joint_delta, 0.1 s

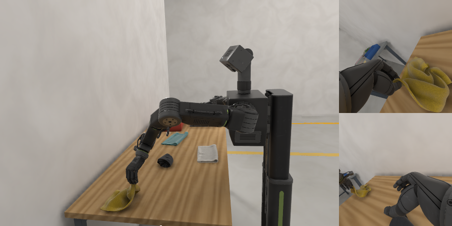R joints 54 71 -69 99 135 -29 3, 528 -225 196, -8 85 -53, 100 10 0, 51, tips 13 7 104, 18 71 106, 3 71 105, -11 71 103, -23 70 93. L joints 105 18 -138 87 74 -76 135, 581 216 110, 2 10 -99, -46 -88 -10, 1, tips 14 -35 103, 17 -50 105, 3 -47 104, -10 -44 102, -23 -45 92. Torso joints 747. Base. Camera 182 1235 676, 19 -96 -22, -98 -18 -6

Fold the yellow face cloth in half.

R500500500500499500501499t500500500i500500500m500500500r500500500l500503499 L548514506533490506433499t500491496i500508497m500502499r500500500l500500500 B500500500
